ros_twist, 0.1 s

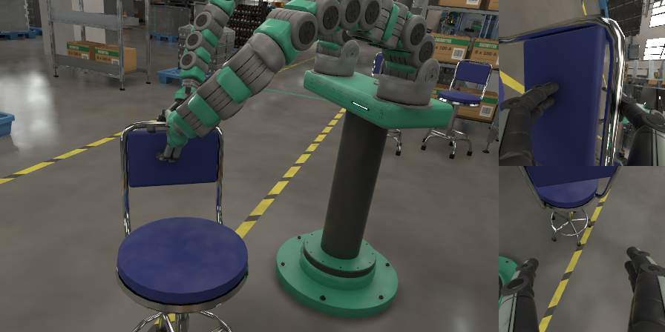R 695 -68 685, 25 53 -81, 96 -27 11, 126, tips 0 -75 146, 12 74 147, -12 74 147. L 801 181 740, 22 -81 -55, 0 -56 83, 84, tips 0 56 145, 12 -42 147, -12 -49 146. Camera 956 1223 1122, -34 -85 -39, -94 34 9

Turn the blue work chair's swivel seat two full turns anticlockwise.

right_twist: {linear: {x: 0.000, y: 0.000, z: 0.000}, angular: {x: 0.00, y: 0.00, z: 0.00}}
right_gripper: {position: 0.126}
right_thumb: {thumb_x: 0.000, thumb_y: 0.000, thumb_z: 0.000}
right_index: {index_x: 0.000, index_y: 0.000, index_z: 0.000}
right_middle: {middle_x: 0.000, middle_y: 0.000, middle_z: 0.000}
left_twist: {linear: {x: 0.125, y: 0.034, z: 0.007}, angular: {x: -0.02, y: -0.02, z: 0.69}}
left_gripper: {position: 0.069}
left_thumb: {thumb_x: 0.000, thumb_y: 0.000, thumb_z: 0.000}
left_index: {index_x: 0.000, index_y: 0.000, index_z: 0.000}
left_middle: {middle_x: 0.000, middle_y: 0.000, middle_z: 0.000}
